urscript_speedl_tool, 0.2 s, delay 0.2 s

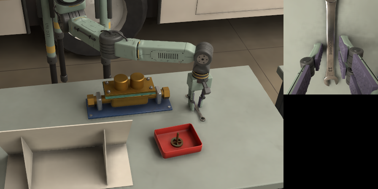R 253 1111 1257, 0 100 0, -96 0 -26, 27. Base. Camera 1130, 2 65 76, 100 -3 0

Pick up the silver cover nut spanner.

speedl(in_tool([0.000, 0.000, 0.000, 0.00, 0.00, 0.00]), a=5)
rq_move(255)
set_base([0.000, 0.000, 0.00])
